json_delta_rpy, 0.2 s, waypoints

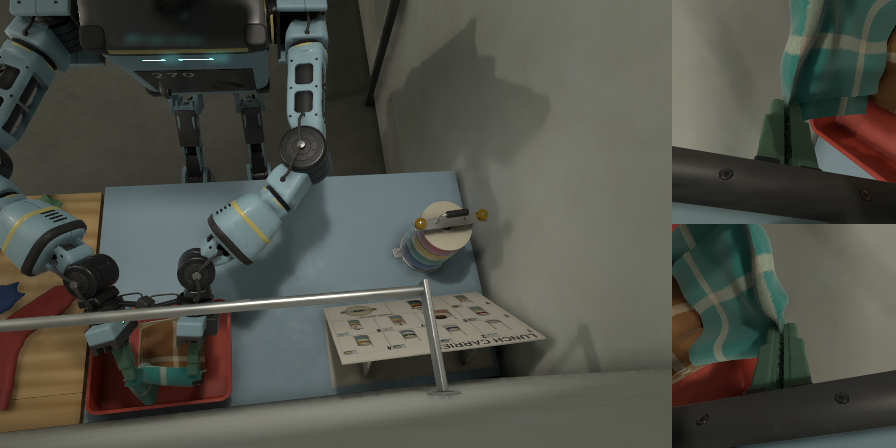R 764 -145 177, 84 21 -51, 52 -3 85, 3. L 767 -26 171, 83 -14 -53, -54 1 -84, 3. Base. Camera 831 164 1106, -35 14 -93, 12 99 10

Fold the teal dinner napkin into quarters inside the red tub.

{"right": {"position": {"x": 11.0, "y": -0.1, "z": -12.9}, "rotation": {"roll": 0.1, "pitch": 0.5, "yaw": 0.0}}, "left": {"position": {"x": 11.2, "y": 0.2, "z": -12.9}, "rotation": {"roll": 0.0, "pitch": -0.1, "yaw": 0.0}}}
